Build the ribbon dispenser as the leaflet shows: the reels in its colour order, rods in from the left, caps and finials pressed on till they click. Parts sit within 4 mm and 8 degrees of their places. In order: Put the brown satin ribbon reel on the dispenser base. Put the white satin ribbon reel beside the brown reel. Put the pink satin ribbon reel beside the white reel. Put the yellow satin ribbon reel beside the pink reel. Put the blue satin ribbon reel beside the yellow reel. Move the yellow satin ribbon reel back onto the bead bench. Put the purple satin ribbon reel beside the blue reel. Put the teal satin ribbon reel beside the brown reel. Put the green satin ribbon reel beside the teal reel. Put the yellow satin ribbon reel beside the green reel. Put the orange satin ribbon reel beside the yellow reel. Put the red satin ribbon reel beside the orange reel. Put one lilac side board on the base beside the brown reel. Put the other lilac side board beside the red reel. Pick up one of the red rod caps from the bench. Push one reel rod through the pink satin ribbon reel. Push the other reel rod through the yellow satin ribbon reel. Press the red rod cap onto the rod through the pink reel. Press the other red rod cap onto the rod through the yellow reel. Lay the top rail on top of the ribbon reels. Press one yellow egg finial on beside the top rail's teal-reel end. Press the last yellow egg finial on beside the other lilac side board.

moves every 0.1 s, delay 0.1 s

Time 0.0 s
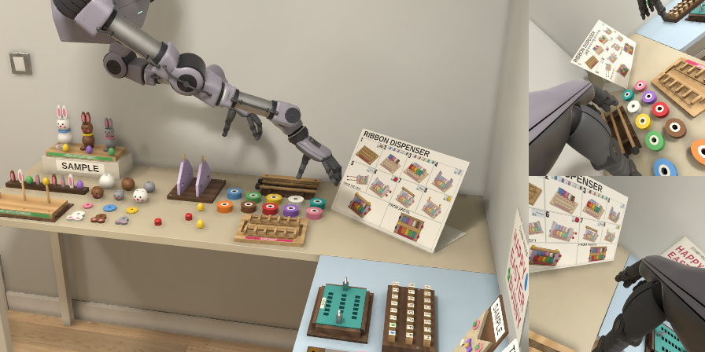C524 R541706718500600500598500479096t515488623i526605624m505606625r484606622l460602603e449620694 L479701797500600500402500520096t515512623i526395624m505394625r484394622l460398603e376641813

hold
Rm500498500
Rm500481499r501490501l500498501
Rm500456485r504458494l505476507
Rm500444462r505436467l511447495
Ri500499500m500457456r504447447l512439467
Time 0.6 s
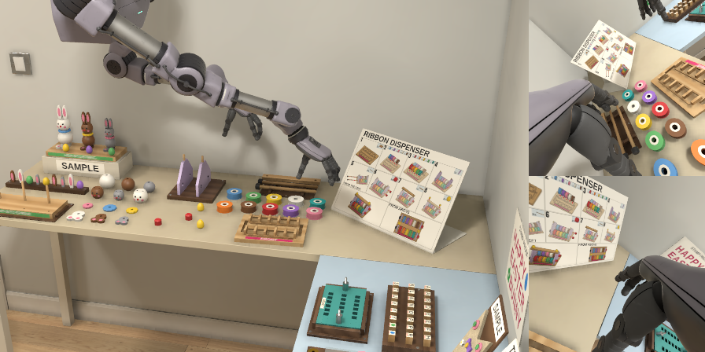C524 R541706718500600500598500479081t515488623i526605624m505563611r488565615l466577610e449620694 L479701797500600500402500520096t515512623i526395624m505394625r484394622l460398603e376641813

Rm500481467r501476456l508460453
Rm500495486r500496477l502488464
Ri500501500m500499493r500499493l499501484
Rm500500496r500500495l500501494
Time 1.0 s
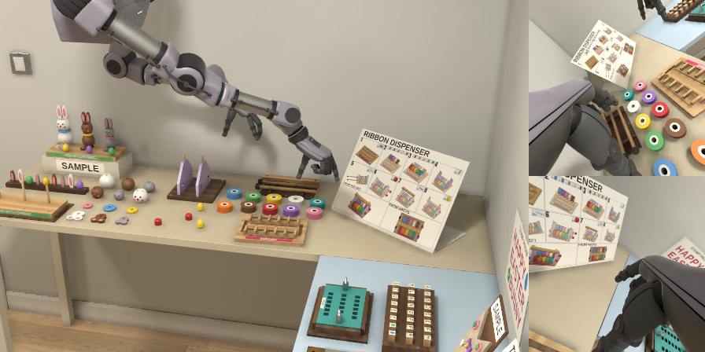C524 R541706718500600500598500479071t515488623i526604625m505544578r489540571l473537564e449620694 L479701797500600500402500520096t515512623i526395624m505394625r484394622l460398603e376641813

hold
R501501498500501499500
R502502494500503498500m500500499r500500499
R503503490500504496500
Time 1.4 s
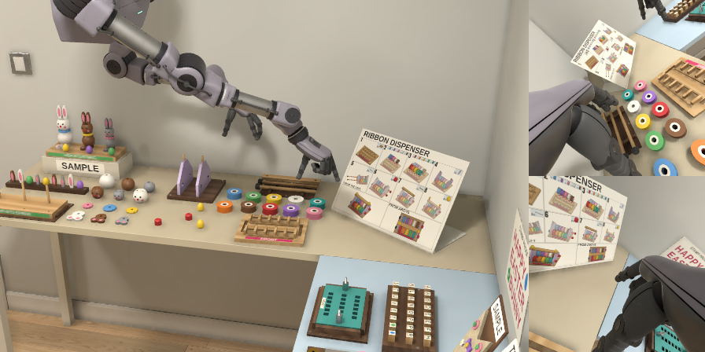C524 R541706717501600500598499479072t515488623i526605625m505544575r489540567l473538560e449620694 L479701797500600500402500520096t515512623i526395624m505394625r484394622l460398603e376641813

R504503487501506494500
R504504484501507492500
R505504480501508491500
R505505476501510489500
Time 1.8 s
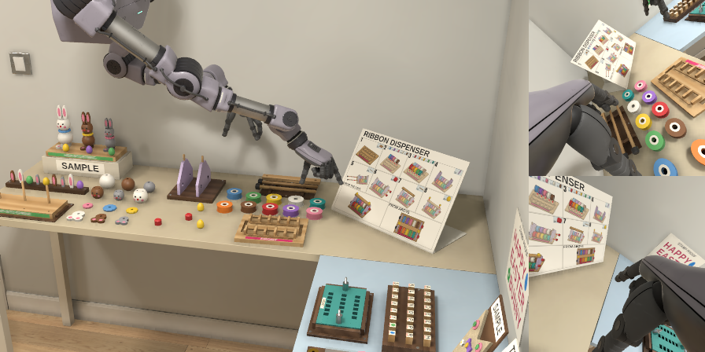C524 R544708710512599501594489468072t515488623i526605625m505544574r489540566l473538560e446624693 L479701797500600500402500520096t515512623i526395624m505394625r484394622l460398603e376641813

R506504473502510487500
R505504472503509485500
R504502469504509484500
R503500468504508483500
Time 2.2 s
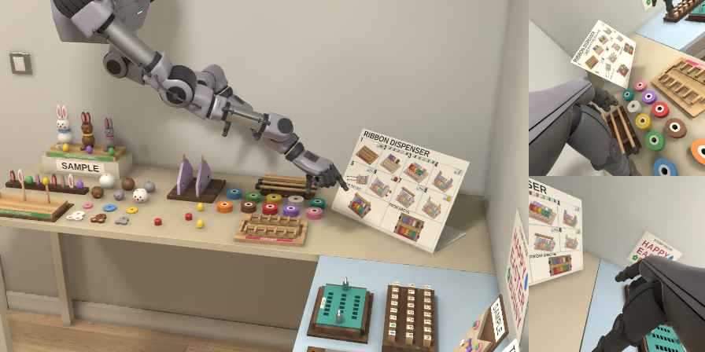C524 R546709700529596502587475457072t515488623i526605625m505544574r489540566l473538560e442627691 L479701797500600500402500520096t515512623i526395624m505394625r484394622l460398603e376641813

R502498468505506482500
R499496468505504482500
R496494469506501482500
R493493471507499483500
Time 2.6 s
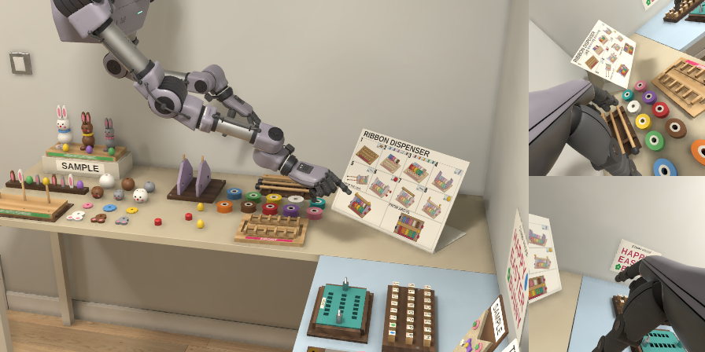C524 R548708687552585506575458448072t515488623i526605625m505544574r489540566l473538560e435634687 L479701797500600500402500521096t515512623i526395624m505394625r484394622l460398603e376641813

R490492471508496485500
R486492474509494488500e475516489
R482494475509492491500e473515489
R478496478509490494500e473514490
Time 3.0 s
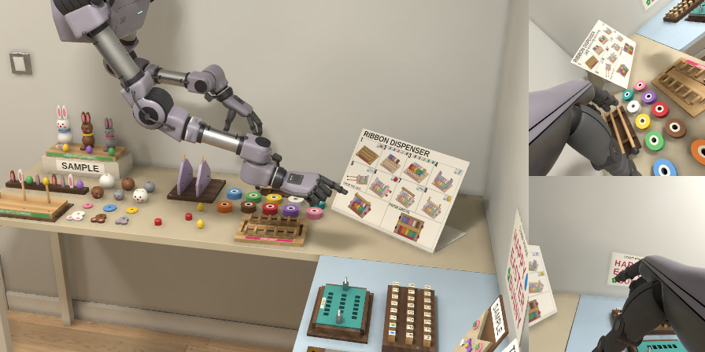C524 R544704676566572519569450448072t515488623i526605625m505544574r489540566l473538560e426640683 L479701797500600500402500521096t515512623i526395624m505394625r484394622l460398603e376641813

R474498479509490499500e471514489
R469501478510491503500
R467503478509493507500
R465505477508495510500
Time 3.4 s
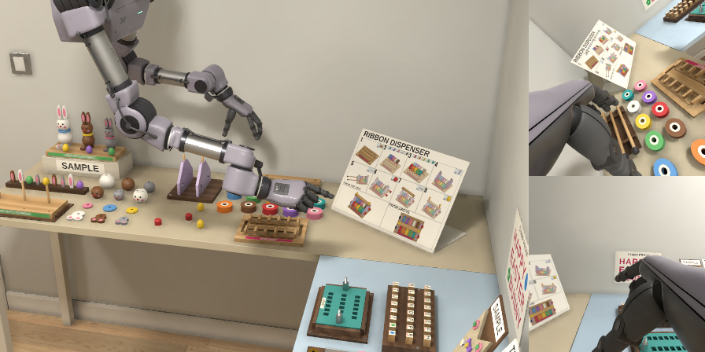C524 R532704668562569537576457452072t515488623i526605625m505544574r489540566l473538560e414646678 L479701797500600500402500521096t515512623i526395624m505394625r484394622l460398603e376641813

R462506475507497514500
R461506473506500516500
R462506470505504517500
R462504469504507517500
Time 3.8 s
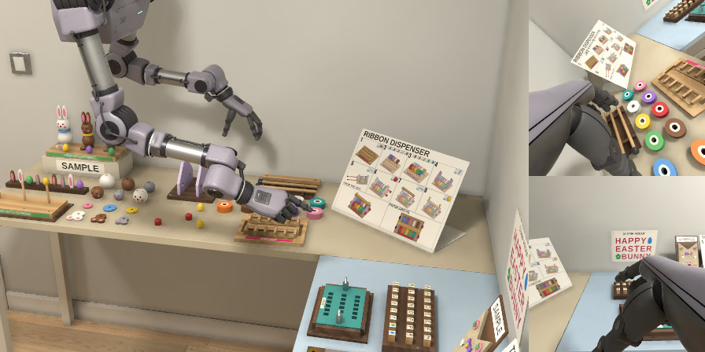C524 R516707658546576546584478451072t515488623i526605625m505544574r489540566l473538560e402649674 L479701797500600500402500521096t515512623i526395624m505394625r484394622l460398603e376641813

R462502467502510517500
R464499467500513516500
R467497467499514514500
R469494468498515512500
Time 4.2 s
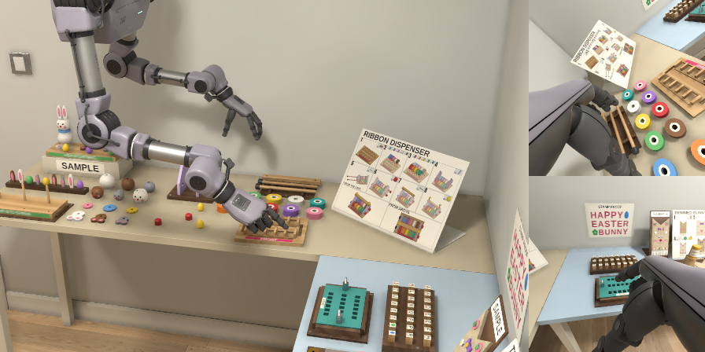C524 R500707644534584541578499438072t515488623i526605625m505544574r489540566l473538560e391650669 L479701797500600500402500521096t515512623i526395624m505394625r484394622l460398603e376641813

R470492468497516510500
R473490472497516508500
R476489474496516507500
R480489477496515505500
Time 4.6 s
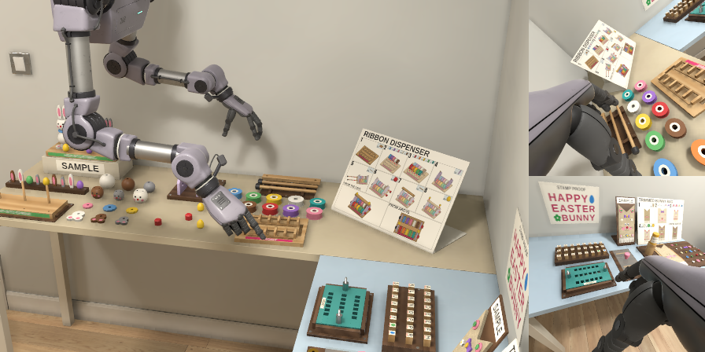C524 R487704630530590531562506421072t515488623i526605625m505544574r489540566l473538560e383650666 L479701797500600500402500521096t515512623i526395624m505394625r484394622l460398603e376641813

R483489481496513503500
R486490484496511502500
R489492488497508501500
R492494491498506501500
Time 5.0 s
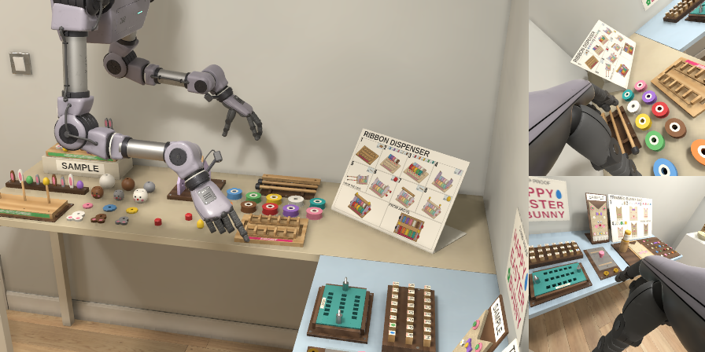C524 R481700622531593520546504411072t515488623i526605625m505544574r489540566l473538560e378650664 L479701797500600500402500520096t515512623i526395624m505394625r484394622l460398603e376641813

R495495494499504500500
R498498497499502500500
hold
hold
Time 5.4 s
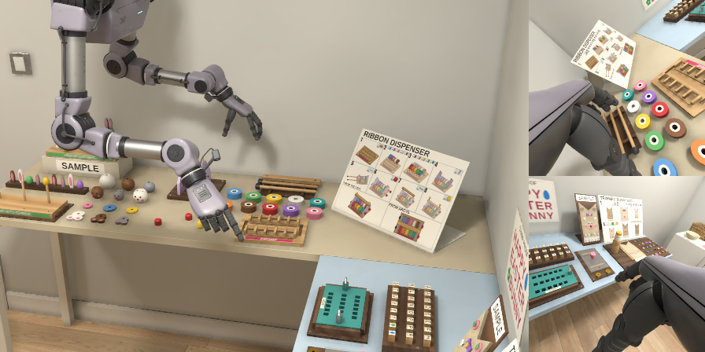C524 R479698620532593517542502409072t515488623i526605625m505544574r489540566l473538560e376650664 L479701797500600500402500520096t515512623i526395624m505394625r484394622l460398603e376641813

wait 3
Lr501513501l501503502
Lr503539494l505524506
Lr505561468l512555493
Lr504552450l512561465
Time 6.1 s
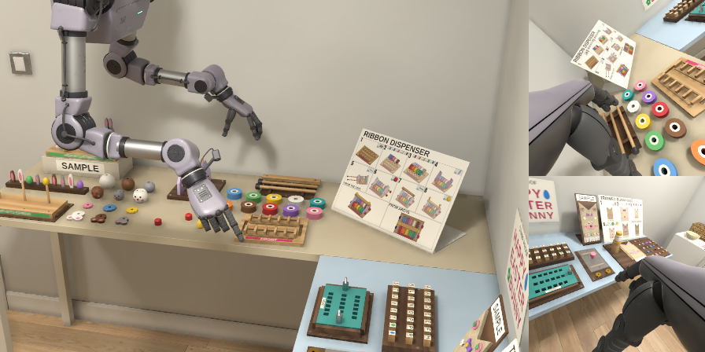C524 R479698620532593517542502409072t515488623i526605625m505544574r489540566l473538560e376650664 L479701797500600500402500520096t515512623i526395624m505394625r487433615l466424609e376641813

Lr501527452l507539452
Ll502511464
Lr500500491l500500487
Rt500501500i500499500 Lt500499500i500501500m500501500r500500497l500499495
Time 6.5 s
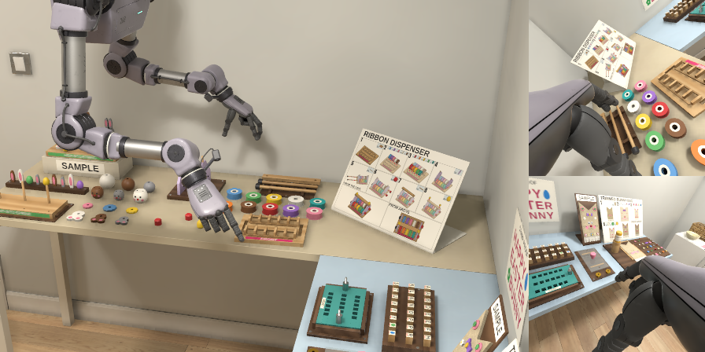C524 R479698620532593517542502409072t515488623i526605625m505544574r489540566l473538560e376650664 L479701797500600500402500520096t515512623i526395624m505394625r489460568l473463563e376641813

Rt500504501i500496501 L500492500t500496501i500504501m500504500
Rt500507501i499493501 L500481500t500493501i499507501m500508500
Rt500509501i499491501 L500468500t500491501i499509501m500510500
Rt500511500i499490500 L500459500t500489501i499510500m500511500
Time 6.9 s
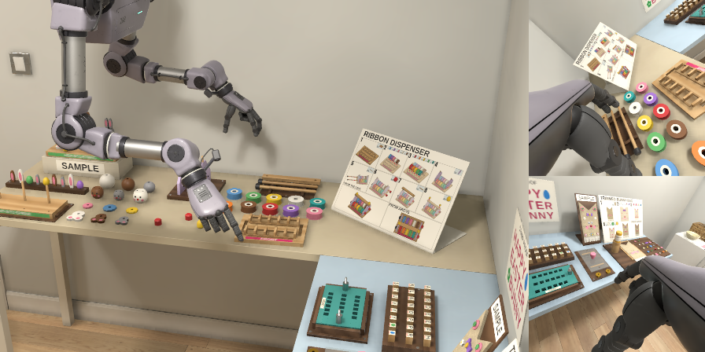C524 R479698620532593517542502409064t515493624i525599626m505544574r489540566l473538560e376650664 L479696797500600500402500520092t515507624i525400626m505399625r489460566l473463559e376640815

Rt500511500i499490500 L500453500t500489500i499510500m500511500
Rt500503500i500499500 L500453500t500489500i499510500m500511500
Rt500513500i499488500m500500499r500500499l500500498 L500461500t500489500i499510500m500511500
Rt500504500i500498500m500499500r500501500l500500499 L500471500t500489500i499511500m500511500
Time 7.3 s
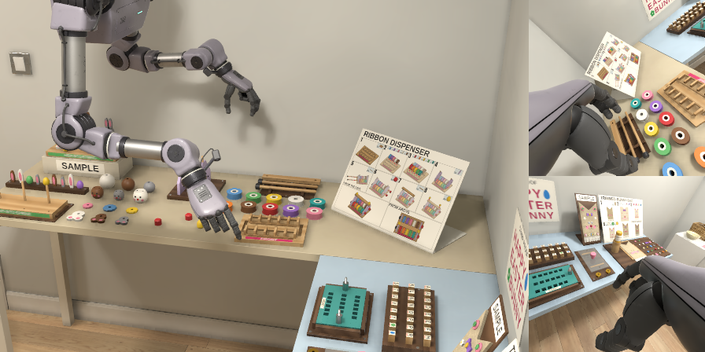C524 R479698620532593517542502409048t515504624i524590626m505544574r489540566l473538560e376650664 L479675797500600500402500520062t515492624i524415626m505415625r489460566l473463559e378636826

Ri500497500r500500501 L500484500t500489500i499510500m500511500
Ri500501500m500500501r500500501l500500501 Lt500490500i499511500m500511500
L501499500t500490500i499511500m500511500
Lt500491500m500511500
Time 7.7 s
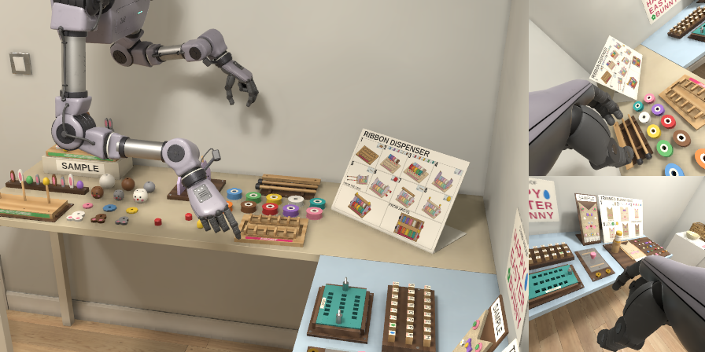C524 R479698620532593517542502409042t515508624i524586626m505543574r489540567l473538559e376650664 L479671797500600500402500520040t515481625i523426626m505427625r489460566l473463559e379634829

L500500500t500491500i499506500m500505500
Lt500496500i500505500m500504500
Li500502500m500501500 B499499504
Lt500494499i500505499m500504499r500500499 B498498511
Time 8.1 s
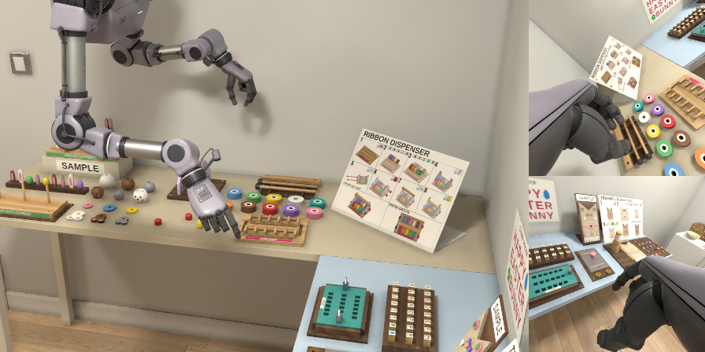C524 R479698620532593517542502409042t515508624i524585626m505544575r489540567l473538560e376650664 L479671797500600500402500520023t515473625i522435626m505435625r489460566l473463559e379634829

Lt500498500i500501500m500501500r500499500 B496497519
B495495526
Lr500500501 B494494532
Li500499500m500499500 B493492539
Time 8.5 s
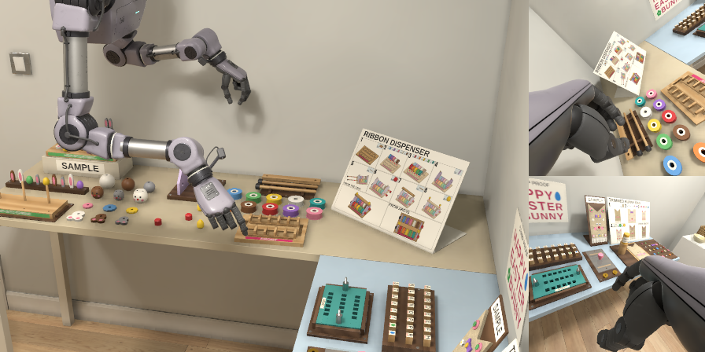C524 R484698625530593519548502413042t515508624i524585626m505544575r489540567l473538560e379650662 L472671802500600500401500513019t515470625i522436626m505436625r489460566l473463559e370634827

B491491546
B490490551
B489489557
B489488564
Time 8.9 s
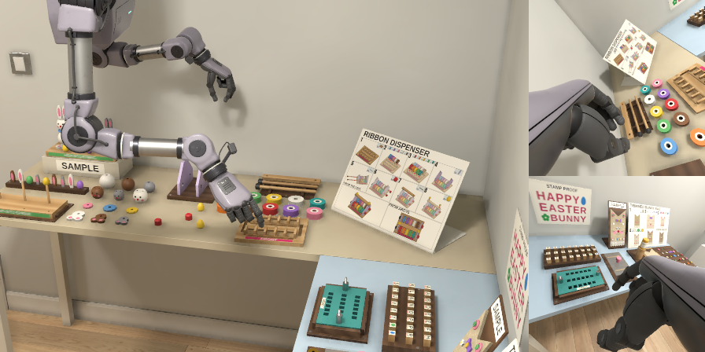C524 R493698636528593523559502419042t515508624i524585626m505544575r489540567l473538560e383650659 L459671809500600500400500501020t515470625i522435626m505436625r489460567l473463559e358634823

B488487567
B487486571
B486485575
B485484581
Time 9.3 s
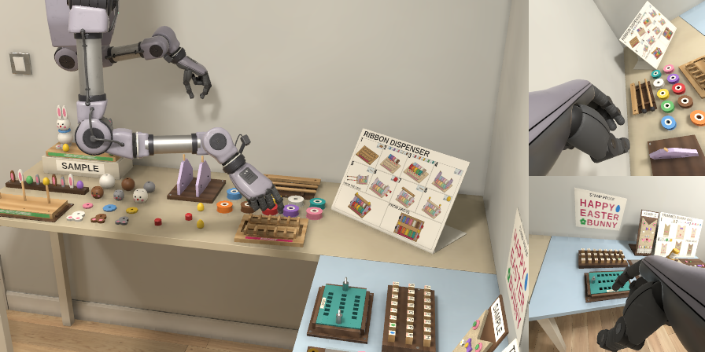C524 R504698654523593527574502432042t515508624i524585626m505544575r489540567l473538560e392650656 L437671818500600500402500481020t515470625i522435626m505436625r489460567l473463559e335634811

B485484582
B484483586
B484482587
B484482588
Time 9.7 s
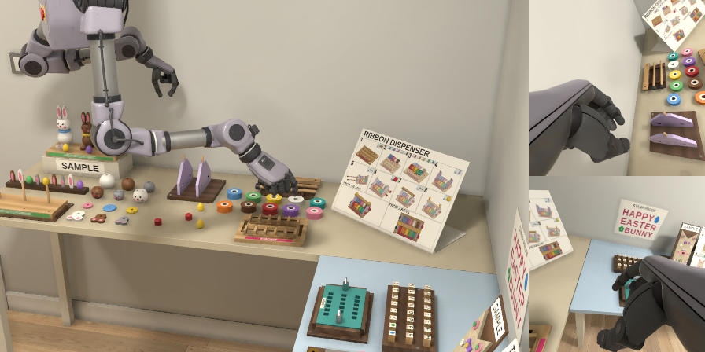C524 R513698682514593533589502455042t515508624i524585626m505544575r489540567l473538560e406650653 L404671821500600500410500456020t515470625i522435626m505436625r489460567l473463559e305634785

B484482590
B484482590
B484482588
B484483587
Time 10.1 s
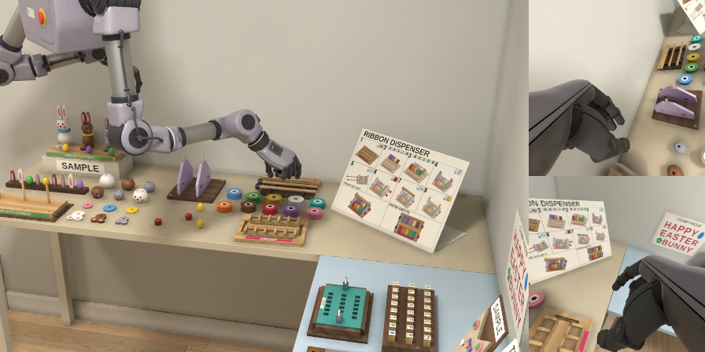C524 R515698707507593535597502476042t515508624i524585626m505544575r489540567l473538560e415650654 L377671818500600500423500437020t515470625i522435626m505436625r489460567l473463559e291634764

L500500500 B485483584
B485484583
B486484580
B486485578
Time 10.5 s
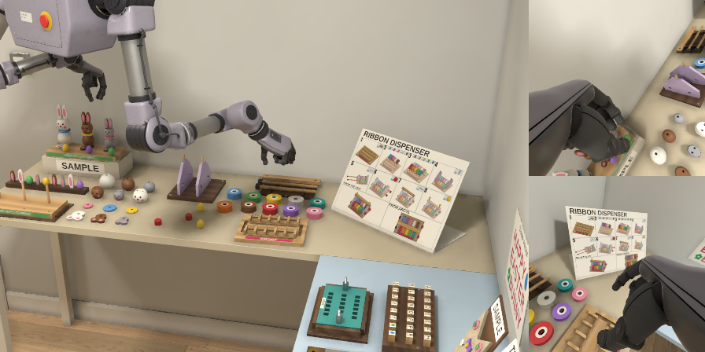C524 R510698733498593535600502500042t515508624i524585626m505544575r489540567l473538560e426650658 L350671807500600500440500420020t515470625i522435626m505436625r489460567l473463559e279634734

B486485574
B487486569
B489488562
B490489558
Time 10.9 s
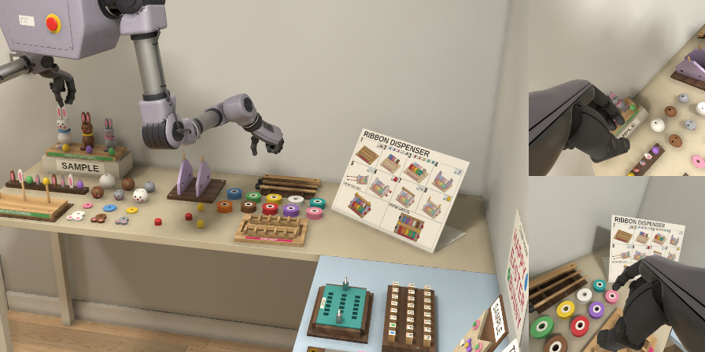C524 R501698754491593534598502521042t515508624i524585626m505544575r489540567l473538560e435650663 L328671793500600500459500409020t515470625i522435626m505436625r489460567l473463559e275634706

B490490552
B491491546
B492493540
B494494535
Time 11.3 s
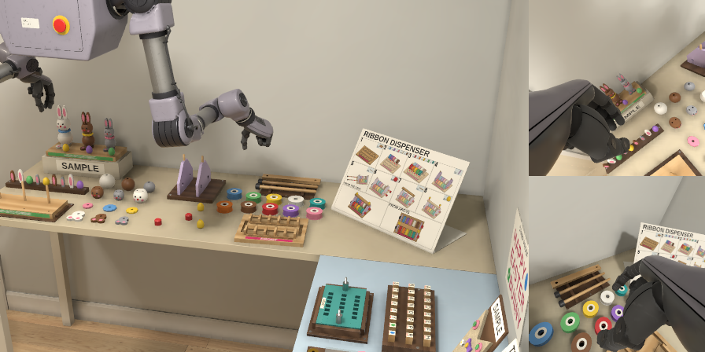C524 R491698768485593532593502536042t515508624i524585626m505544575r489540567l473538560e441650669 L315671779500600500474500404020t515470625i522435626m505436625r489460567l473463559e276634682

B495495527
B496496520
B497497513
hold
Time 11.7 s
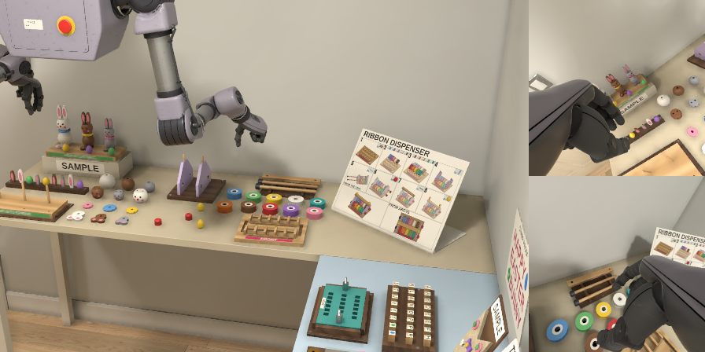C524 R487698773483593532591502542042t515508624i524585626m505544575r489540567l473538560e443650671 L310671774500600500479500402020t515471625i522435626m505436625r489460567l473463559e278634675

hold
hold
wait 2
R500501500 L500501500
R500505500e500505500 L500505500e500505500
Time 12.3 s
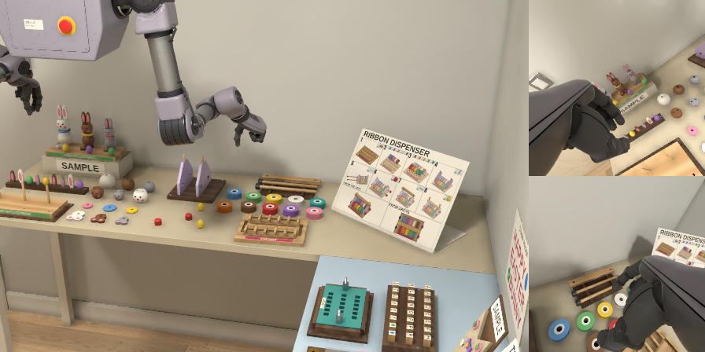C524 R487698774483593532591502542042t515508624i524585626m505544575r489540567l473538560e444650671 L310671773500600500480500402020t515470625i522435626m505436625r489460567l473463559e278634673

R500510500e500511500 L500510500e500511500
R500516500e500517500 L500516500e499517500
R500521500e500520500 L500520500e500520500
R500526500e499522501 L500526500e503523499
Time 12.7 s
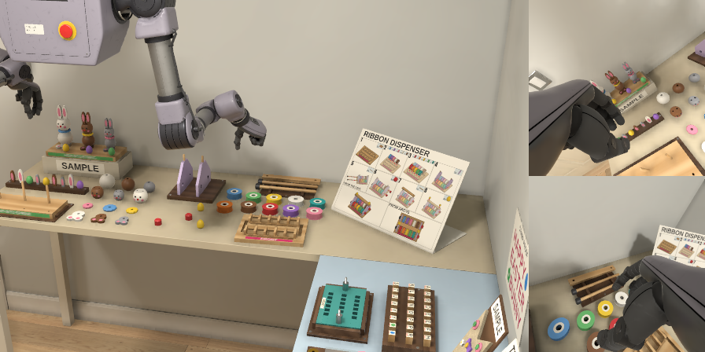C524 R487703774483593532591502542042t515508624i524585626m505544575r489540567l473538560e444656671 L310676773500600500480500402020t515470625i522435626m505436625r489460567l473463559e278641673

R500527500e499522501 L500527500e504523498
R500524500e499522500 L500524500e502522499
R500521500e500521500 L500521500e500521500
R500521500e500521500 L500521500e500521500
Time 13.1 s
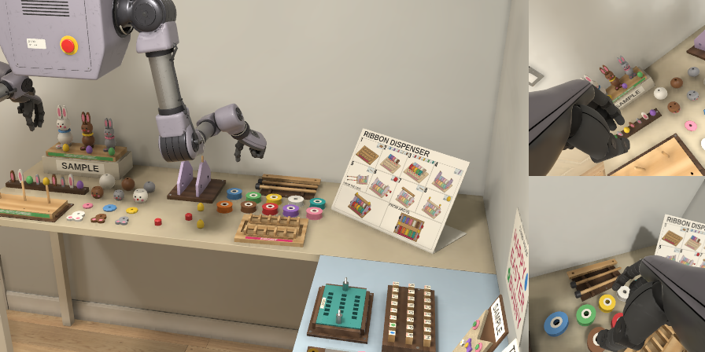C524 R487713774483593532591502542042t515508624i524585626m505544575r489540567l473538560e443663671 L310686773500600500480500402020t515470625i522435626m505436625r489460567l473463559e279648673

R500520500e500521500 L500520500e500521500
R500521500e500522500 L500521500e500522500
R500521500e500521500 L500521500e500521500
R500521500e500521500 L500521500e500521500
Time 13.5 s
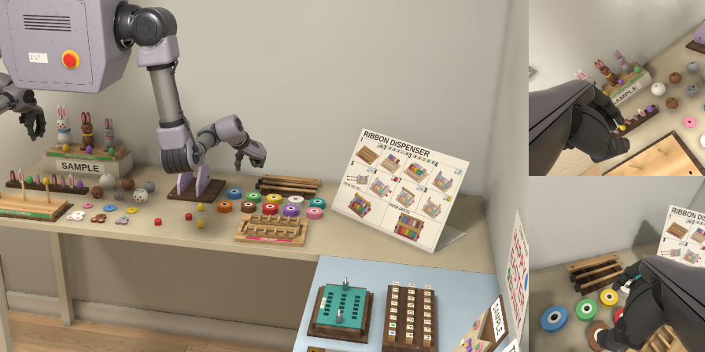C524 R487722774483593532591502542042t515508624i524585626m505544575r489540567l473538560e443671671 L310694773500600500480500402020t515470625i522435626m505436625r489460567l473463559e279657673

R500521500e500521500 L500521500e500521500
R500521500e500521500 L500521500e500521500
R500521500e500521500 L500522500e500521500
R500520500e500521500 L500521500e499521500
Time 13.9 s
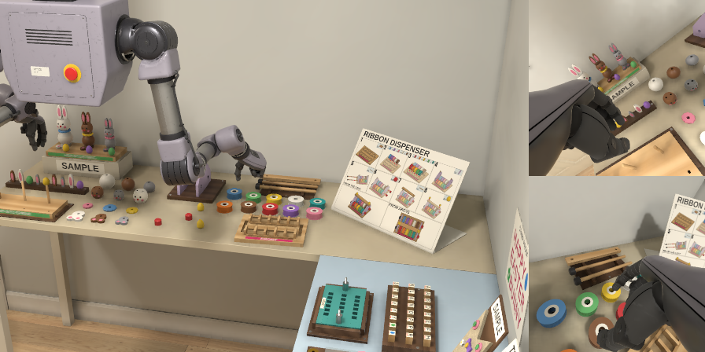C524 R487731774483593532591502542042t515508624i524585626m505544575r489540567l473538560e443680671 L310703773500600500480500402020t515470625i522435626m505436625r489460567l473463559e279665673

R500520500e500521500 L500520500e499521500
R500521500e500522500 L500521500e500522500
R500521500e500522500 L500521500e500521500
R500520500e500522500 L500520500e499521501
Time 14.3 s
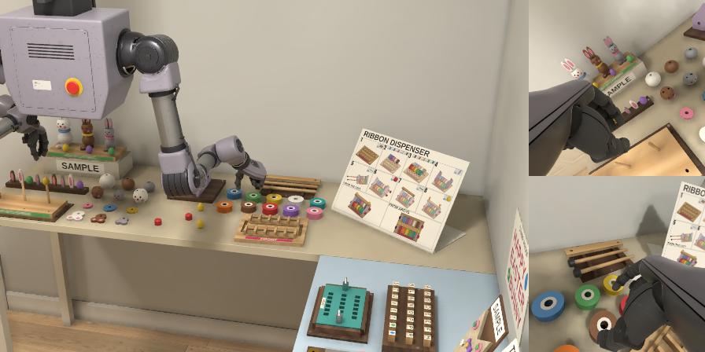C524 R487739774483593532591502542042t515508624i524585626m505544575r489540567l473538560e443689671 L310712773500600500480500402020t515470625i522435626m505436625r489460567l473463559e279674673

R500516500e501521499 L500515500e495519502
R500510500e501516499 L500510500e495514502
hold
hold
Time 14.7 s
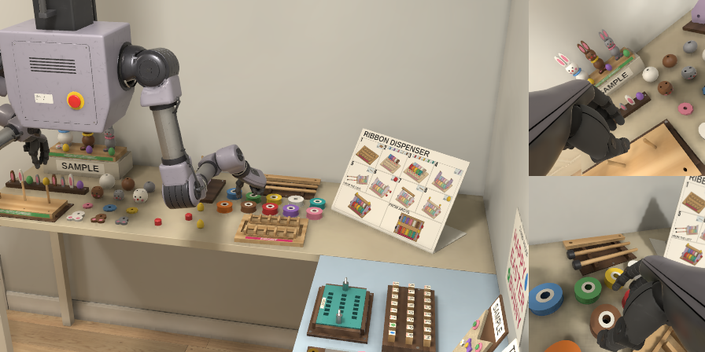C524 R487746774483593532591502542042t515508624i524585626m505544575r489540567l473538560e444697671 L310719773500600500480500402020t515470625i522435626m505436625r489460567l473463559e278682673

hold
hold
R500501500
R500502500
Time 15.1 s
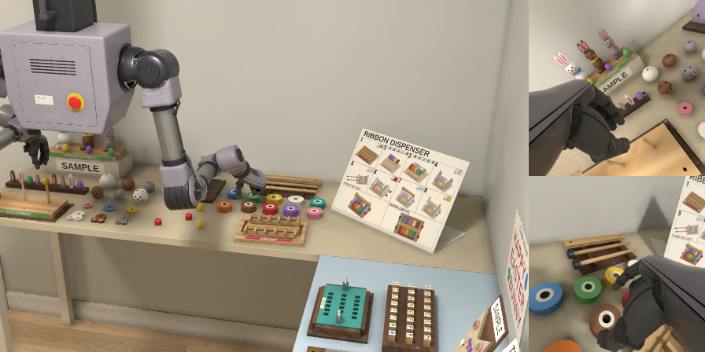C524 R487746774483593532591502542042t515508624i524585626m505544575r489540567l473538560e444697671 L310719773500600500480500402020t515470625i522435626m505436625r489460567l473463559e278682673

R501506497
R501510495
R501512496
R500511498
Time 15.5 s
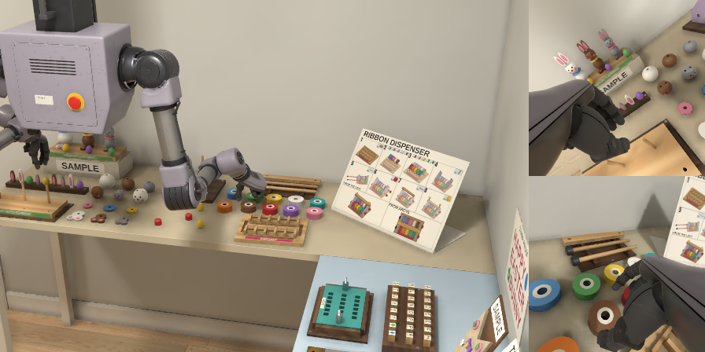C524 R487749773483593532591502542042t515508624i524585626m505544575r489540567l473538560e444697670 L310719773500600500480500402020t515470625i522435626m505436625r489460567l473463559e278682673

R500507500
hold
hold
hold
R500508500
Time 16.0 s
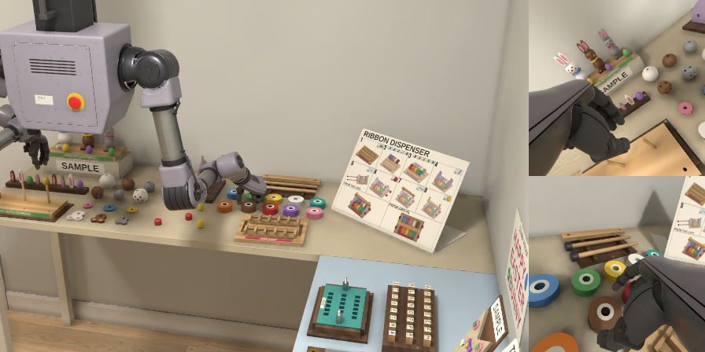C524 R487751772483593532591502542042t515508624i524585626m505544575r489540567l473538560e443697670 L310719773500600500480500402020t515470625i522435626m505436625r489460567l473463559e278682673

R500516501
R500519501
R501516501
R501509500
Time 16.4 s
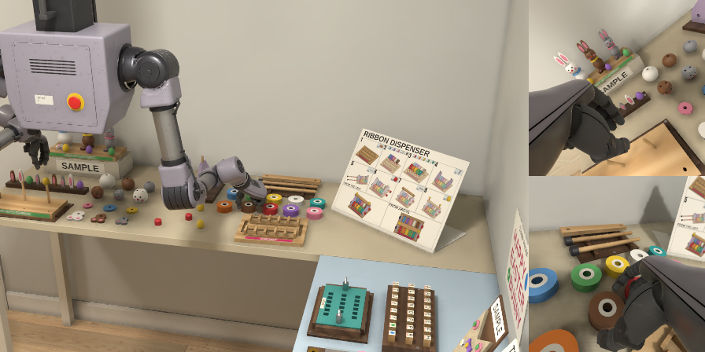C524 R487756773483593532590502543042t515508624i524585626m505544575r489540567l473538560e443698672 L310719773500600500480500402020t515470625i522435626m505436625r489460567l473463559e278682673

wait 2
Rt500501500
Rt500505500i500496500
Rt500508500i499493500
Rt500511500i499490500
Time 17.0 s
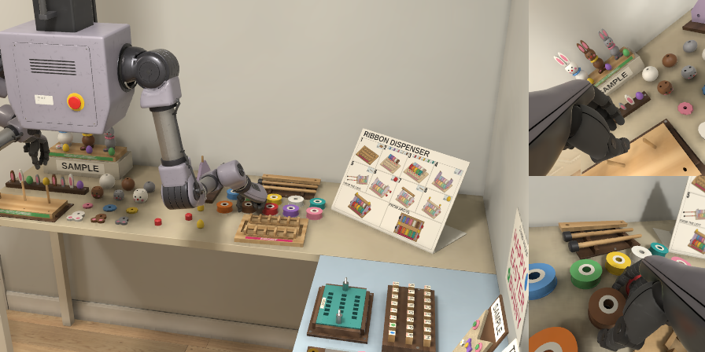C524 R488759773483593532591502542037t515511624i524582626m505544575r489540567l473538560e443698672 L310719773500600500480500402020t515470625i522435626m505436625r489460567l473463559e278682673

Rt500510500i499489500
Rt500502500i500495499m500500499r500500499
Rt501514498i498483496m500500497r500500497l500500498
Rt503528494i498471492
